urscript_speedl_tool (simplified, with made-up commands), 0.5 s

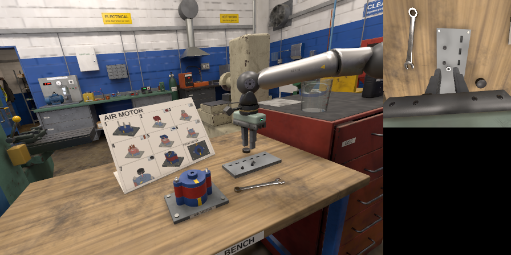R 186 274 606, 0 100 1, -49 -1 87, 24. Base. Camera 377, -3 29 96, 99 11 0

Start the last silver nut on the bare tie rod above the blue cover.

speedl(in_tool([-0.051, 0.003, 0.088, 0.00, 0.00, -0.37]), a=5)
rq_move(199)
set_base([0.000, 0.000, 0.000])
